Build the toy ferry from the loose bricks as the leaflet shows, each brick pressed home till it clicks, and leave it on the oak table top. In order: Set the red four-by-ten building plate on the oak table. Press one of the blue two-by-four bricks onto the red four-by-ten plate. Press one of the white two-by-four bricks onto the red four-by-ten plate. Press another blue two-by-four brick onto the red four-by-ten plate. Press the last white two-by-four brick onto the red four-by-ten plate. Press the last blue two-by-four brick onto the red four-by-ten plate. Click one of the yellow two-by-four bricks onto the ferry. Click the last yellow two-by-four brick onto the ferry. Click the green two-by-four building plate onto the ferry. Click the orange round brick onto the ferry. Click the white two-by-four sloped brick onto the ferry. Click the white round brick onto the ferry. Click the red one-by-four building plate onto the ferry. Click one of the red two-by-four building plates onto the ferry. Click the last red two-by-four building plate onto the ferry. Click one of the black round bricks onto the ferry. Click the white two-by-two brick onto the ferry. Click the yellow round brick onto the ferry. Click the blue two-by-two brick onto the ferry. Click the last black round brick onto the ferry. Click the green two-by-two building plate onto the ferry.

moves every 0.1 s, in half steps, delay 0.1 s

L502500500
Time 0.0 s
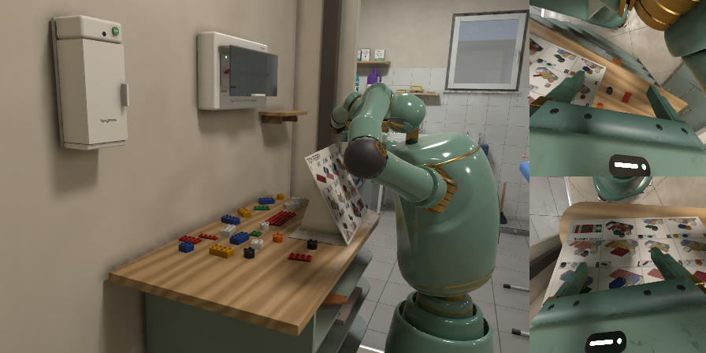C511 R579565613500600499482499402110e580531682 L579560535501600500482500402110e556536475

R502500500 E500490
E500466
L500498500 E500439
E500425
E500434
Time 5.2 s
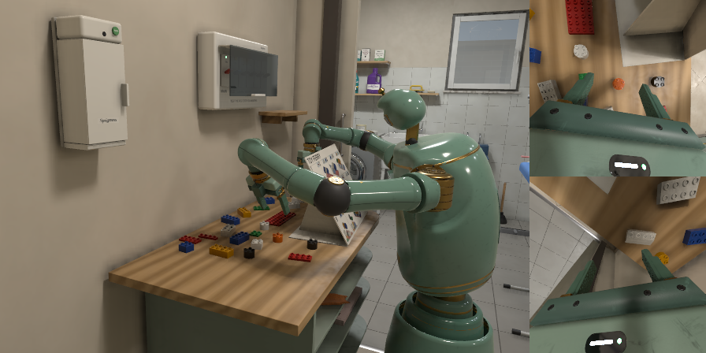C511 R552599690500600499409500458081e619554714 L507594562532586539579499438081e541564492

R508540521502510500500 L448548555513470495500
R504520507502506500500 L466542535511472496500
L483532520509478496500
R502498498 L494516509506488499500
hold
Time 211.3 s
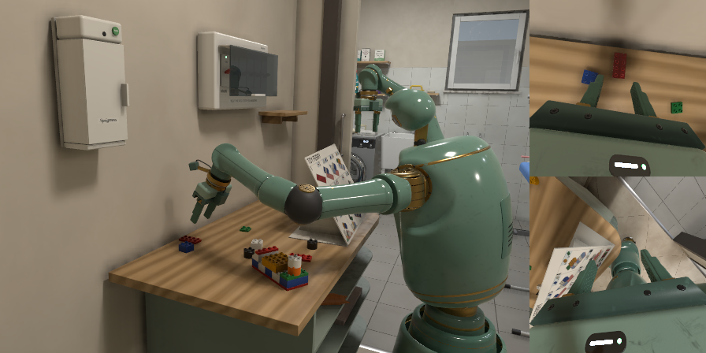C511 R603539667500600500589500545077e666518681 L450598549458587526552500585049e523567485

L455528532509484517500
L478526516506488513500
L493516505504494510500
hold
hold
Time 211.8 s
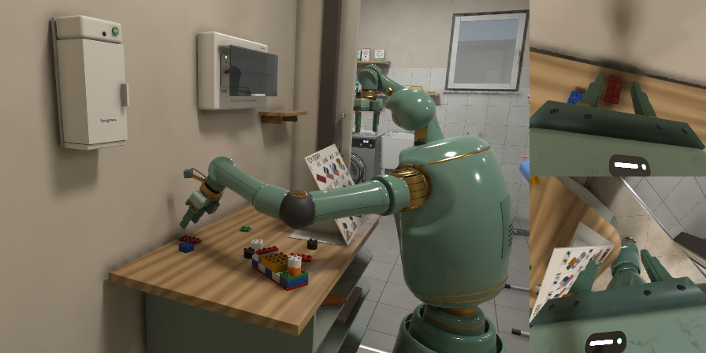C511 R603539667500600500589500545077e666518681 L443603554447581526545500590049e522571488

hold
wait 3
L503514495
L505530495
L503536495
L502534498
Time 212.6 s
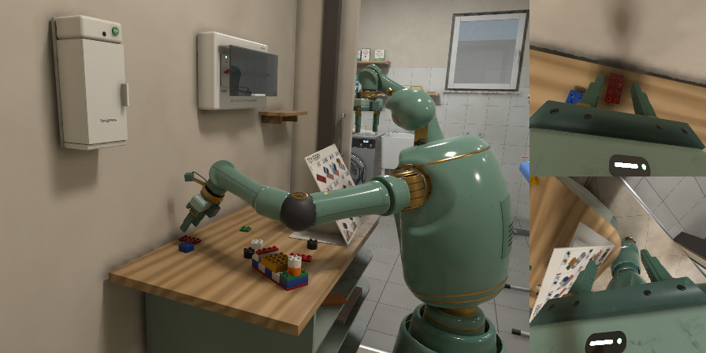C511 R603539667500600500589500545077e666518681 L444608553447581526545500589049e523573487

L502532500
L500528500
L500518498
hold
L502498500
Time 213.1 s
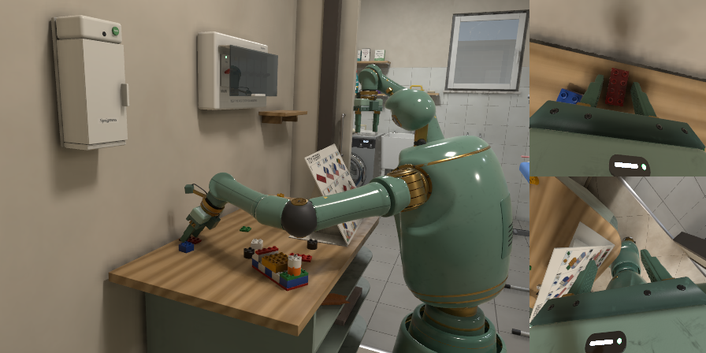C511 R603539667500600500589500545077e666518681 L443615553447581526545500589049e523576487

L502498500500500500460
L502498500500500500460
L502500500500500500463
hold
hold
hold
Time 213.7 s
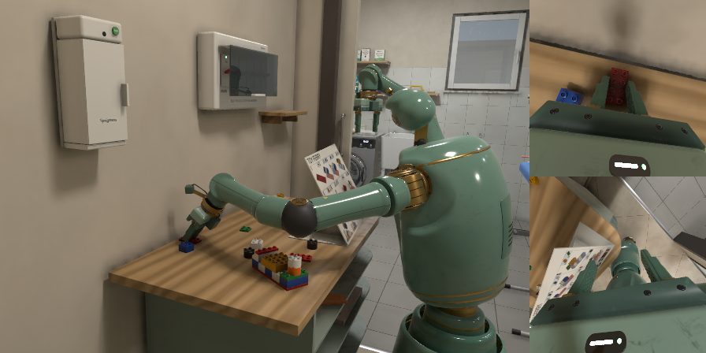C511 R603539667500600500589500545077e666518681 L444615553447581526545500589031e523576487

L500480500
L504460497
L517448495
L535450492
L557470486
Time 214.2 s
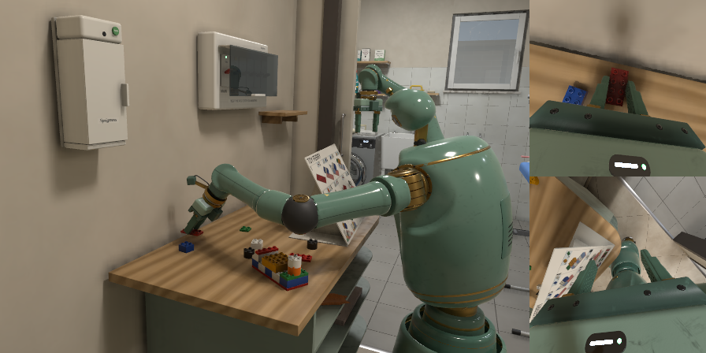C511 R603539667500600500589500545077e666518681 L447605552447581526545500590031e524572484

L570494484
L557514486
L533524492
L514532498
L504532499
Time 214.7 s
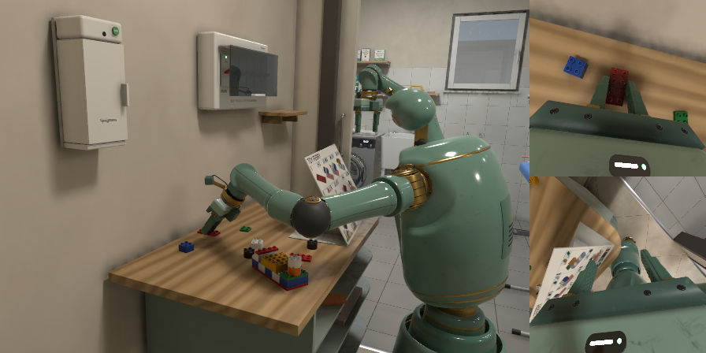C511 R603539667500600500589500545077e666518681 L459609549447581526545500589031e529572476

L502528500
L502520500
L502514500
L502510500
hold
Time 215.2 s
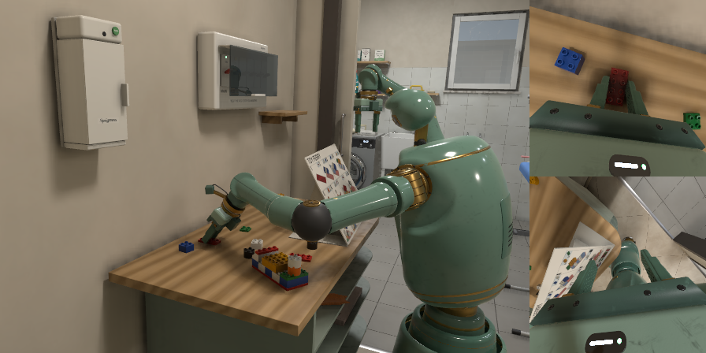C511 R603539667500600500589500545077e666518681 L459614549447581526545500590031e529574475

L500500498500500500519
hold
hold
hold
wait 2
L504482499494500489500
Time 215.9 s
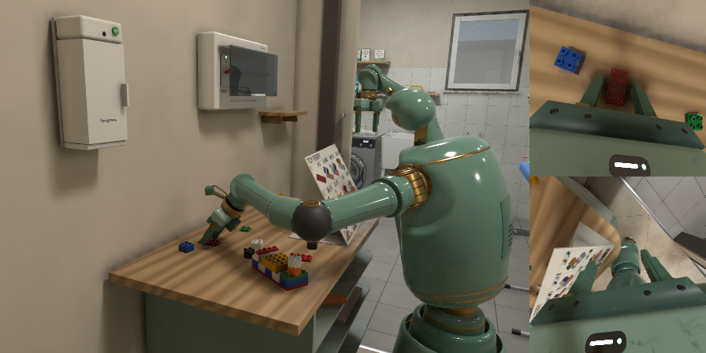C511 R603539667500600500589500545077e666518681 L459615549447581526545500590050e529574475

L506466497488498478500
L505462495489482473500
L505468491492464475500
L500478488492452479500
L497486484495444481500
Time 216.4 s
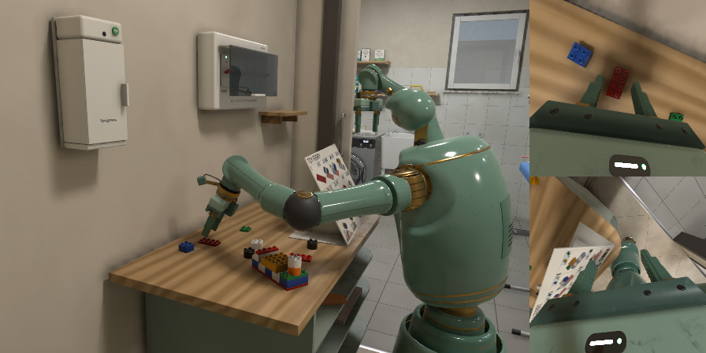C511 R603539667500600500589500545077e666518681 L460607547463592509523500597050e523569485

L495492481497440482500
L492496477499440484500
L495498481501440484500
L498500486503440483534e490480534
L501500496506440485500e490480534
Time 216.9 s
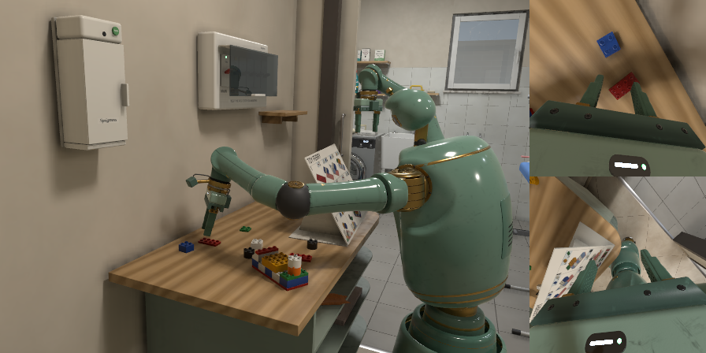C511 R603539667500600500589500545077e666518681 L458606542479598493467500594064e519565495

L505498505508442485500e491482534
L509500517510442486500
L510500523510442488500
L510500523512444488500
L510502521512450490500
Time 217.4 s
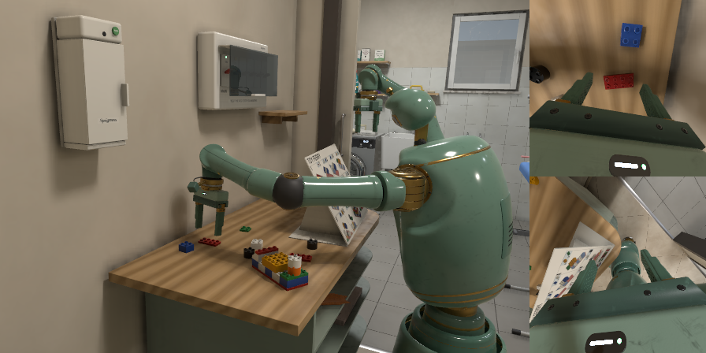C511 R603539667500600500589500545077e666518681 L460606547496600495422500562084e517563504

L506502513509462494500
L503502506506476497500
L502500500504488499500
hold
hold
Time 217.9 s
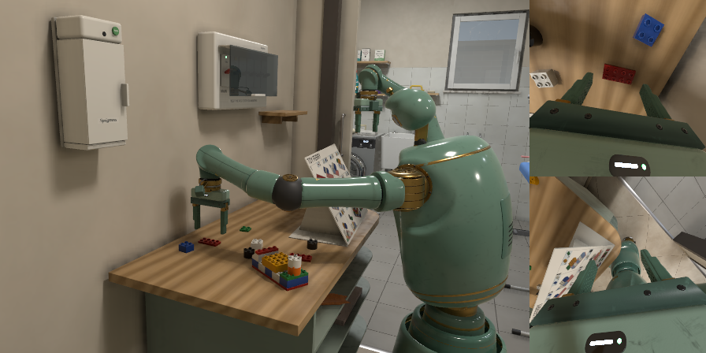C511 R603539667500600500589500545077e666518681 L461607549500600500410500544084e517565505

hold
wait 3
L500510502500502500500
L498522502
L498528500
L500528500
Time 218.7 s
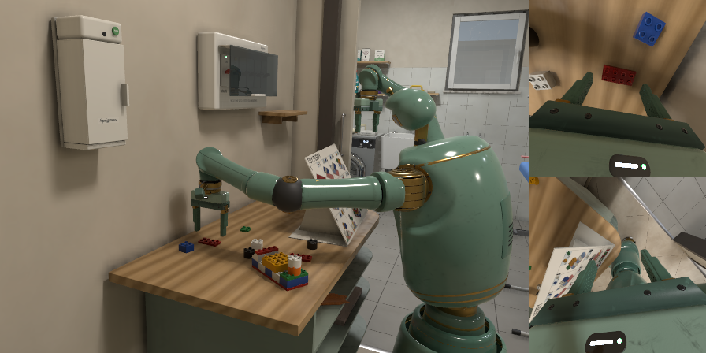C511 R603539667500600500589500545077e666518681 L461610549500600500411500545084e517567505

L502528500
L500524500
hold
L502502500
hold
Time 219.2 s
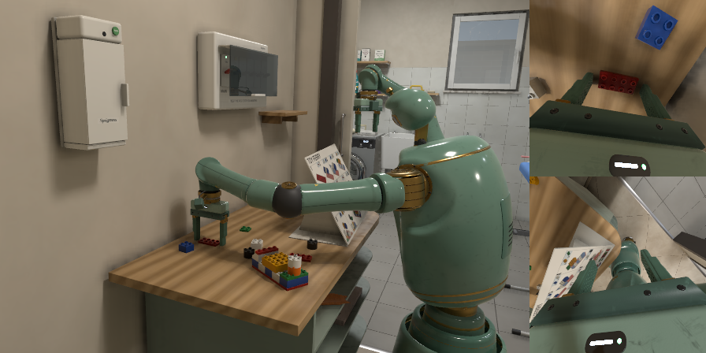C511 R603539667500600500589500545077e666518681 L460616549500600500411500545084e517570505

L500498498500500500460
L500498498500500500460
L502498500500500500460
L502498500500500500490
L500500500500500500490
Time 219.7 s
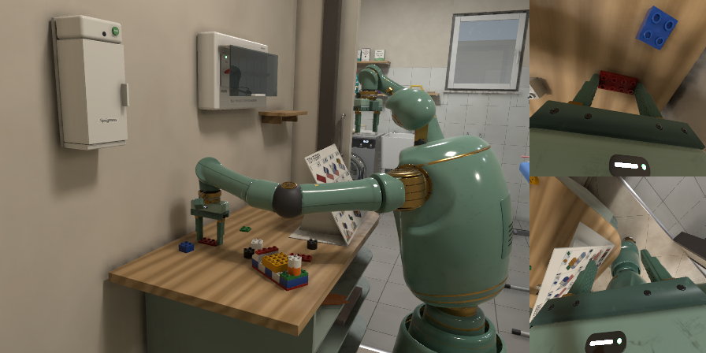C511 R603539667500600500589500545077e666518681 L460616549500600500411500545063e517570505

L500500500500500500490
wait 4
L502478500
L504456497500502500500
L516440485500508500500
L532436470498516500500
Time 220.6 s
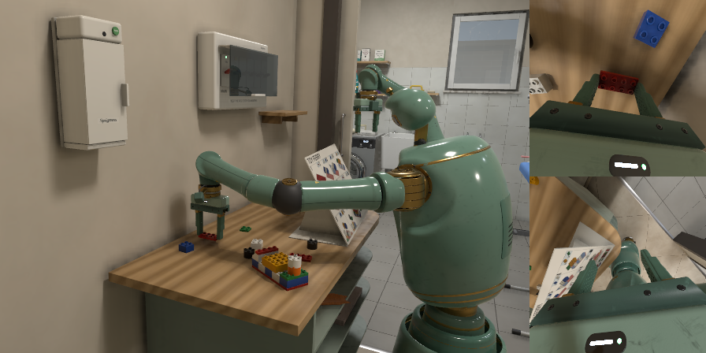C511 R603539667500600500589500545077e666518681 L462608548500600500412500548063e517565503

L551444451500518498500
L568456436500516498500
L575466429500518498500
L577470426500520498500
L579474426500520498500
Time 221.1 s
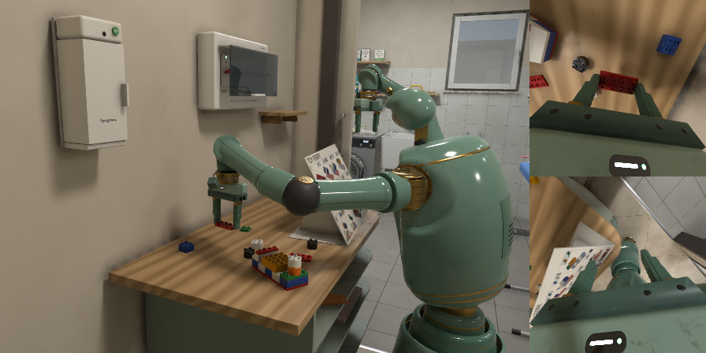C511 R603539667500600500589500545077e666518681 L479597531499600500422499562063e526561479

L581478426500518498500
L580480424499518496500
L580482424499518496500
L581484426500518498500
L579488426500518498500
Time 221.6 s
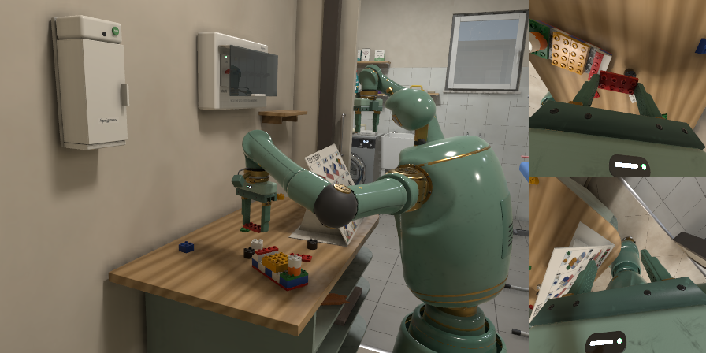C511 R603539667500600500589500545077e666518681 L500592511499600500433500575063e543561458

L577498426500518498500
L570508434500518498500
L547520456498516498500
L526526475498512498500
L511518490500508498500
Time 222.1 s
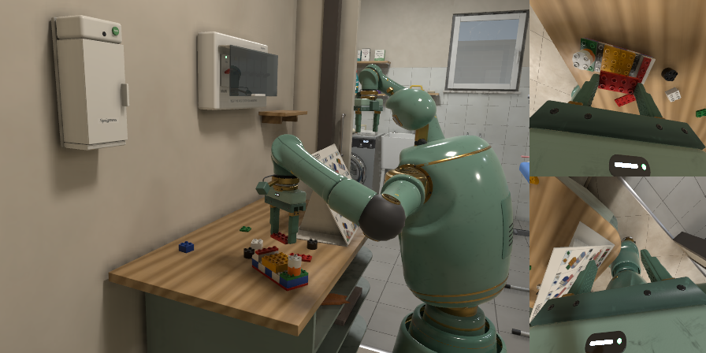C511 R603539667500600500589500545077e666518681 L515595497500600499445501584063e561562446

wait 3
L500500500
hold
hold
L502512500e500510500
L502526502500498500500
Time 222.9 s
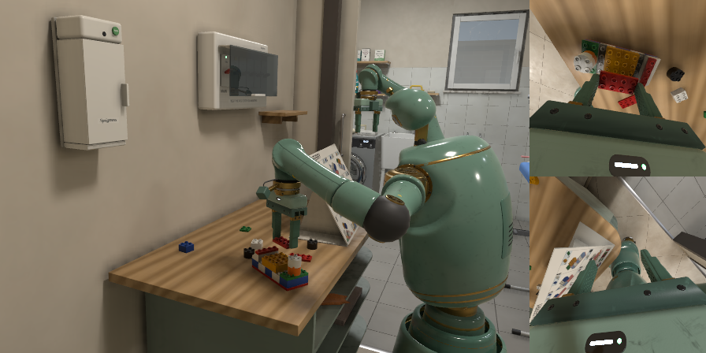C511 R603539667500600500589500545077e666518681 L516596496500600500447501585063e562563446

L502532502
L502532500
L500520498
L500510500
L502506500
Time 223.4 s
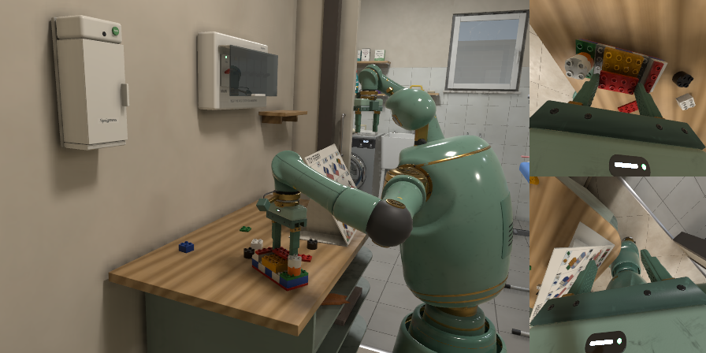C511 R603539667500600500589500545077e666518681 L516603496501600500446501584063e563565445

L502506500
L500506500
L500508500
L500512500
L500516500
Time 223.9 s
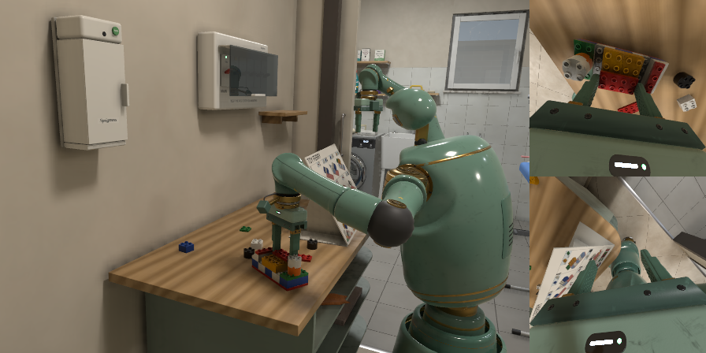C511 R604539667500600500589500545077e666518681 L516604497500600500446500584063e564565445

hold
hold
L500518498
L500522498
L500522500
L500522500
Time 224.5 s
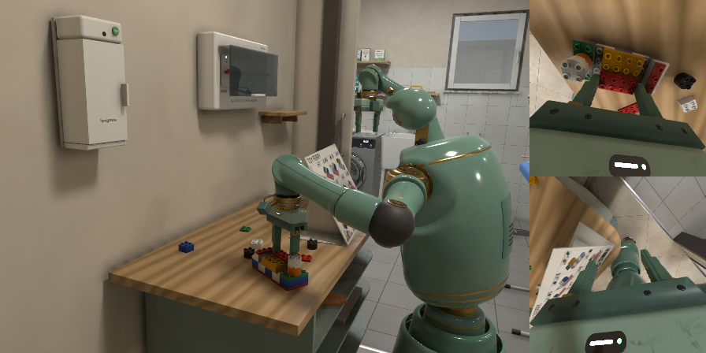C511 R604539667500600500589500545077e666518681 L516605497500600500446500584063e564565445

hold
hold
L500512500
L502502500502500498514
L502500500502500498507
L502500500500500500500
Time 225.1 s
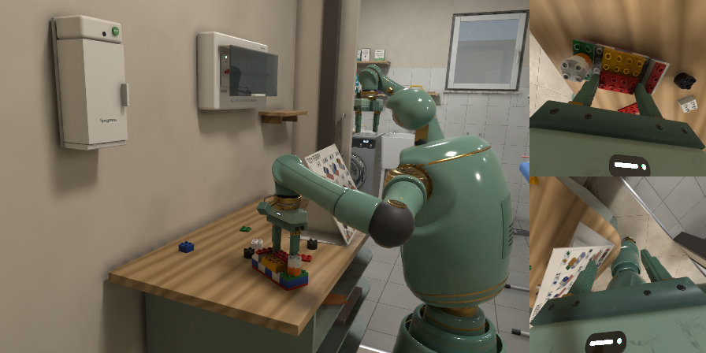C511 R603539667500600500589500545077e666518681 L516605497500600500446500584070e564565445

hold
L500498500
hold
hold
hold
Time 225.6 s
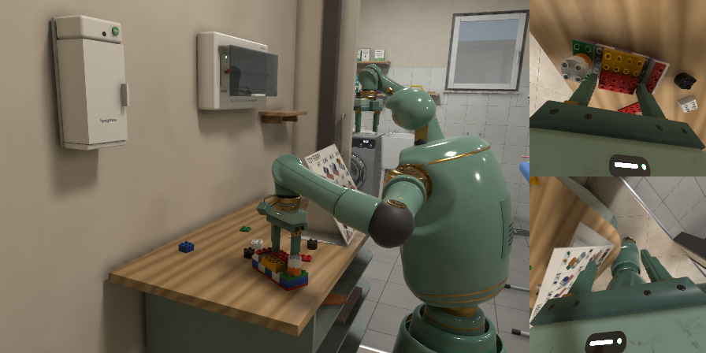C511 R603539667500600500589500545077e666518681 L516605496500600500446500584070e564565445

L502478500
L502456502
L506442509
L510440523500496500514
L523464551500476498500
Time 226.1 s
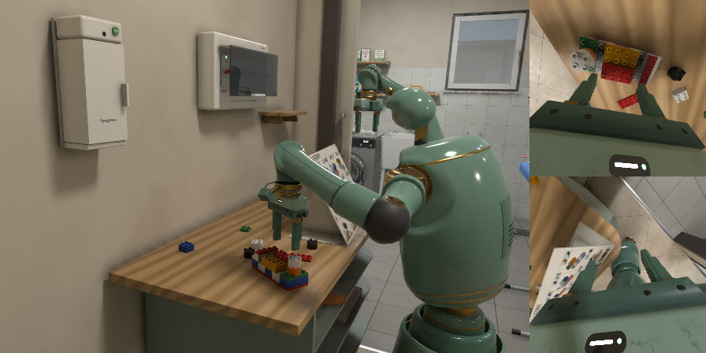C511 R603539667500600500589500545077e666518681 L517595498500600500446500584070e562563446

L537496575500456498500
L541516584500446500500
L540524581502444500500
L533538563502444500500
L521552543502446500500
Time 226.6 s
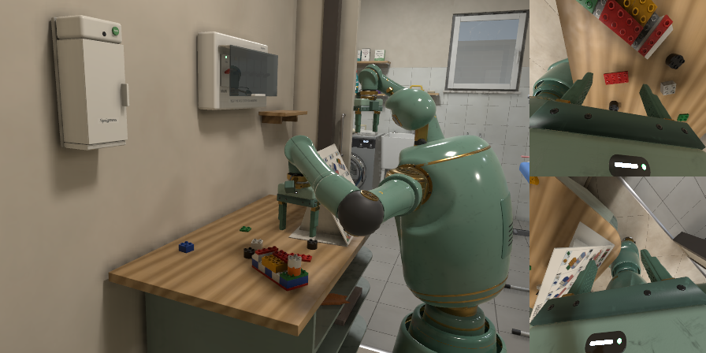C511 R603539667500600500589500545077e666518681 L526598519500600499413500549084e549562453

L512552522502456500500
L506540509502470500500
L504522501502484500500
hold
hold
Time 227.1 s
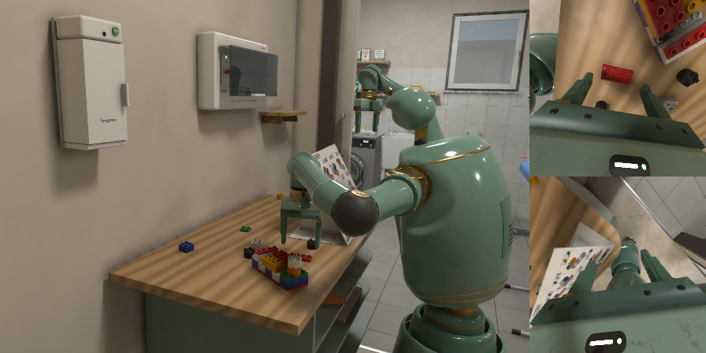C511 R603539667500600500589500545077e666518681 L528607522500600500403500526084e549562454

hold
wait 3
L500512502
L503526504
L503532504
L502530500
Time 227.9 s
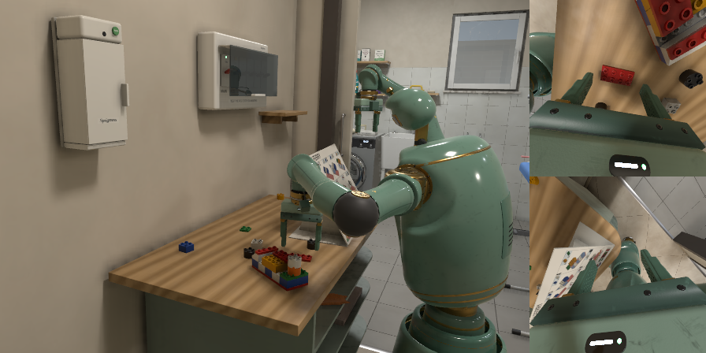C511 R603539667500600500589500545077e666518681 L528610522500600500403500526084e549563454

L502528500
L502524500
L500514500
hold
hold
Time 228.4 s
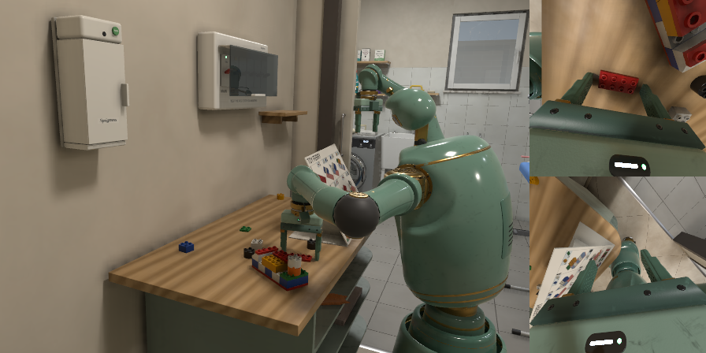C511 R603539667500600500589500545077e666518681 L528616522500600500403500526084e549563453

L502498500500500500460
L502498500500500500460
L500498500500500500460
L500500498500500500490
L500500500500502500490
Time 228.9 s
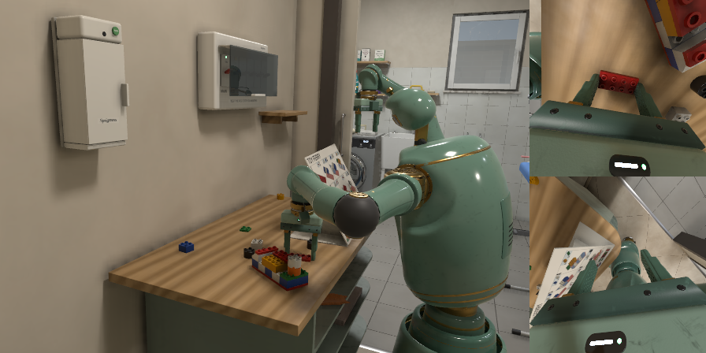C511 R603539667500600500589500545077e666518681 L528616522500600500403500526063e549563453

L502500500500500500490
hold
hold
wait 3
L500482500
L500462500500502500500
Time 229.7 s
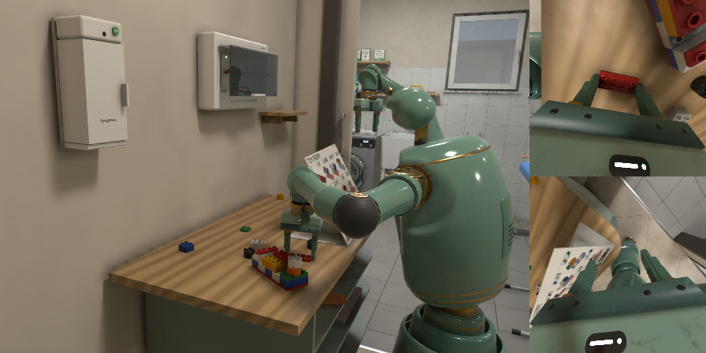C511 R603539667500600500589500545077e666518681 L528615522500600500403500526063e549563453

L500444498500510500500
L497434492500518500500
L486428478500530500500
L475428460500540500500
L464442441498542500500
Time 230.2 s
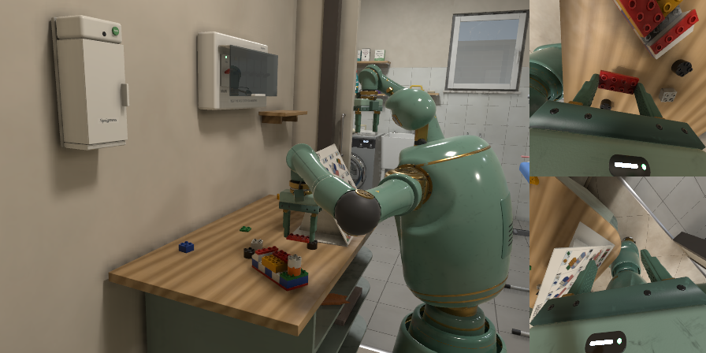C511 R603539667500600500589500545077e666518681 L525597518500600501412500547063e550562452

L458460430498540500500
L453478423498538500500
L450490419498534500500
L453502425498534500500e526500486
L459514436498534502500e522502488
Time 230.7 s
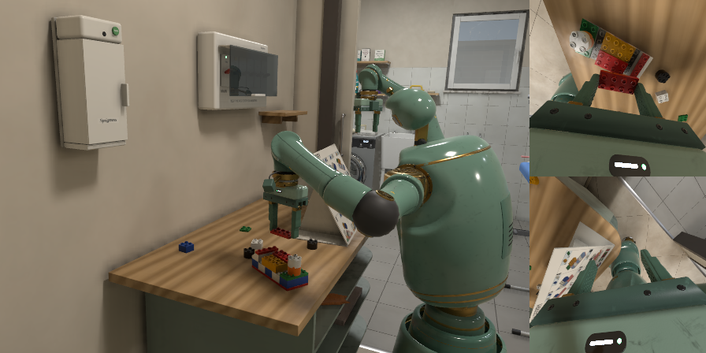C511 R603539667500600500589500545077e666518681 L513592498501600501433500574063e558561448

L473520458498530502500e517502491
L488522480498522502500
L497514492498512502500
hold
hold
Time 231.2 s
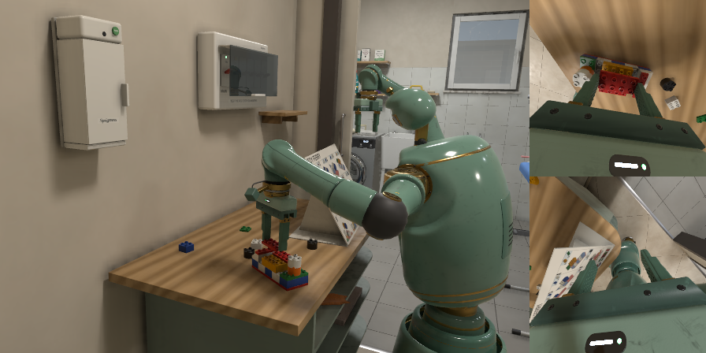C511 R603539667500600500589500545077e666518681 L509596492499600500447499585063e561561446

hold
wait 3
L502514498
L504528497500498498500
L502532498
L502528500
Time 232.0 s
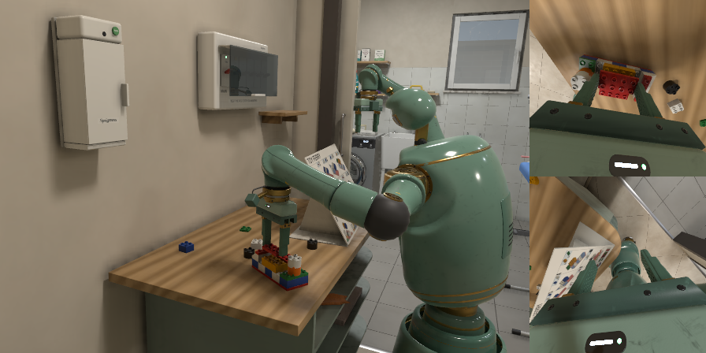C511 R603539667500600500589500545077e666518681 L509601492500600500446500584063e562562446

L502520502
L502510502
L502506500
L502506500
L502506500
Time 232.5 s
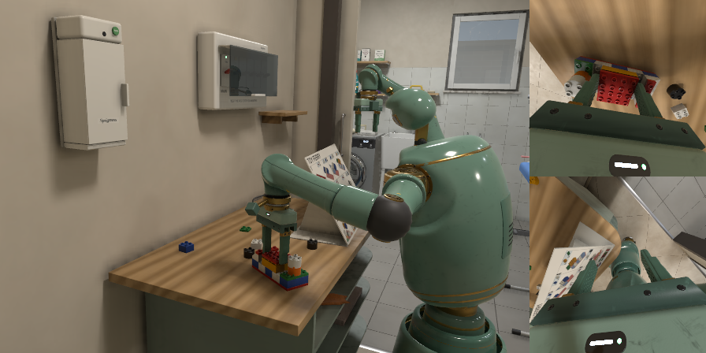C511 R603539667500600500589500545077e666517681 L509604492500600500446500584063e563562445

L502510500
L502512500
L502516500
hold
hold
hold
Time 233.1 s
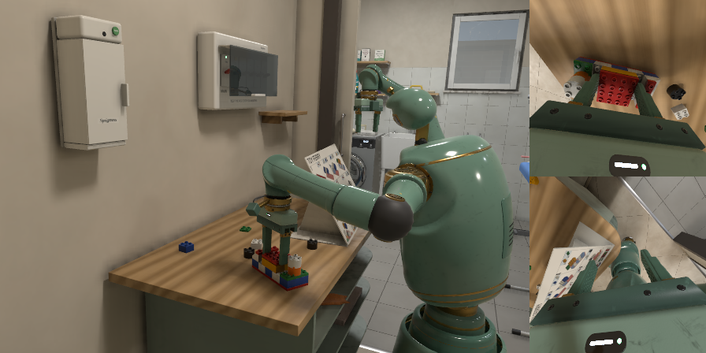C511 R604539667500600500589500545077e666518681 L509605492499600500446500584063e563562445

hold
L502516500
L502520500
L502522500
L502524500
hold
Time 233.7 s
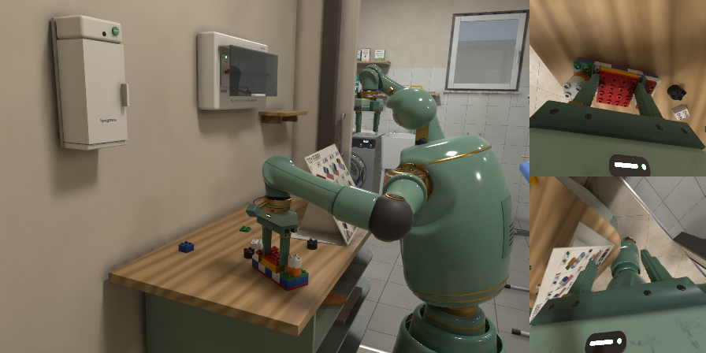C511 R604539667500600500589500545077e666518681 L509605492499600500446500584063e563562445

hold
L502514500
L502504500502500498514
L502502500502500498507
hold
hold
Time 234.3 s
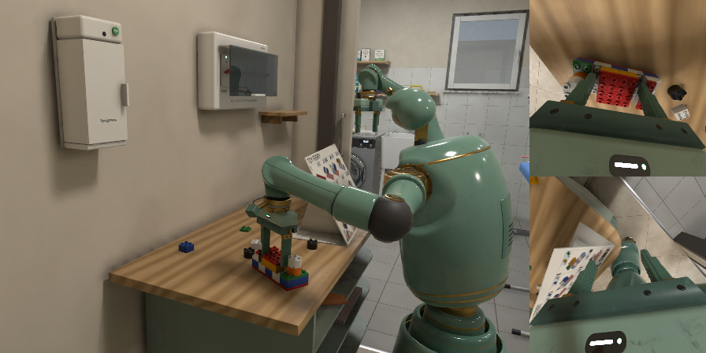C511 R603539667500600500590500545077e666518681 L509605492500600500446500584070e563562445

hold
hold
L502480500502500498500
L503458504503500493500
L503444518507500491500
L502444538508500488500
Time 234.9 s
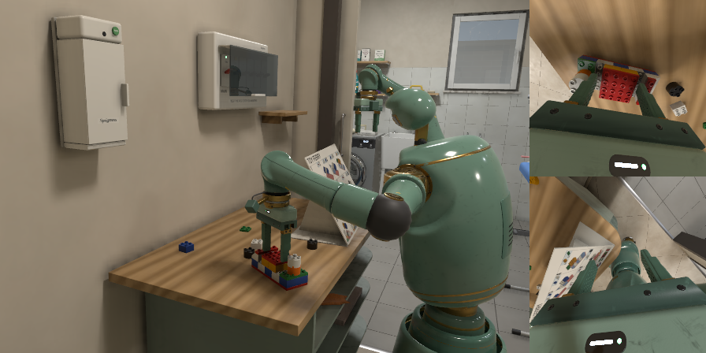C511 R603539667500600500589500545077e666517681 L510599493503600502446500584070e560561447

L504462570508500487500
L506484598508500487500
L512498609508500487500
L524502607510502486479
L543504600510508486500
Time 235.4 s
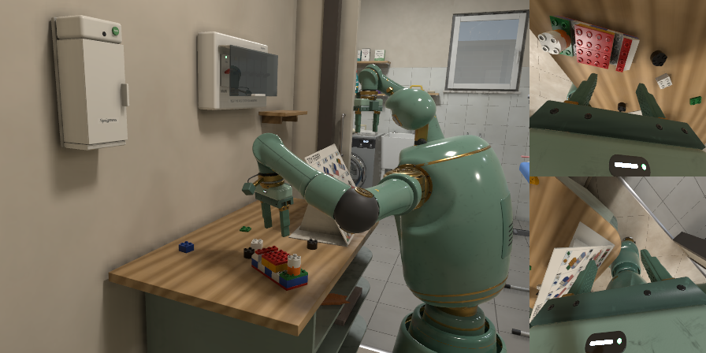C511 R603539667500600500589500545077e666517681 L512593516515598509446501584070e544561457

L560504593510514486500
L576504581510518486500
L587506569510520486500e479500520
L587520556508522485500
L575534546508522485500
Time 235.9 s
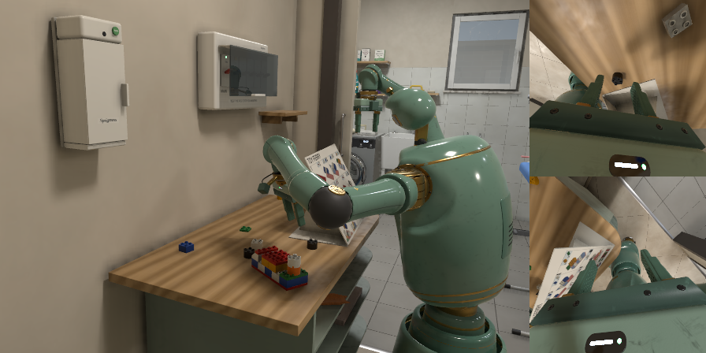C511 R603539667500600500589500545077e666518681 L531595538529595513460500592049e535562466

L550540530506518487500
L524536512505514491500
L509522503
L502508500502502498500
L502500500
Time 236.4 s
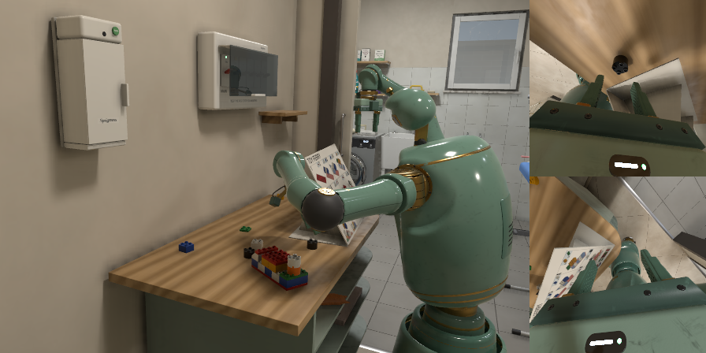C511 R603539667500600500589500545077e666518681 L540603543539592511472500596049e534565468

hold
hold
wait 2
L502516502500498500500
L505530503
L504536501
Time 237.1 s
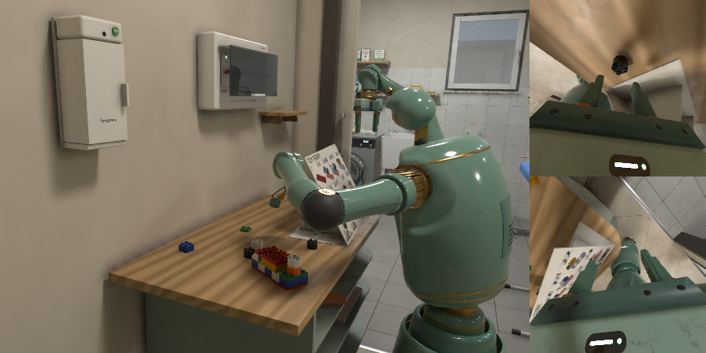C511 R603539667500600500589500545077e666518681 L540605544539591512471500596049e534566468

L502536500
L500534500
L500530500
L502518500
hold
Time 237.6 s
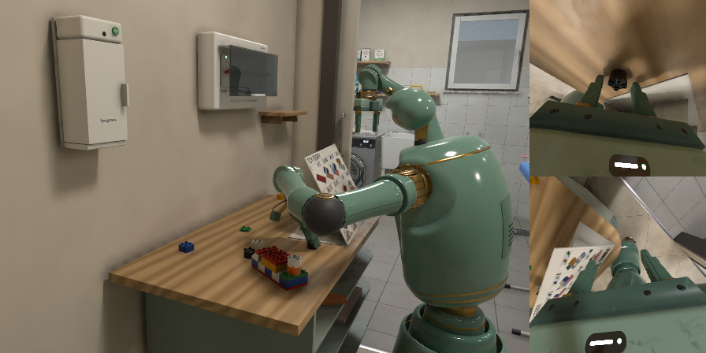C511 R603539667500600500589500545077e666518681 L540614544539591512471500596049e534568467

hold
L500498498500500500460
L500498498500500500460
L500498500500498500460
L502498500500500500490
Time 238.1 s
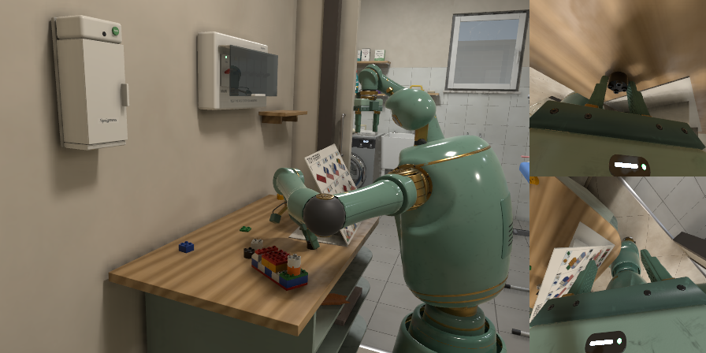C511 R603539667500600500589500545077e666518681 L540614544539591512471500596031e534568467

L502500500500500500490
L502500500500500500490
hold
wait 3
L500480500
L498460498
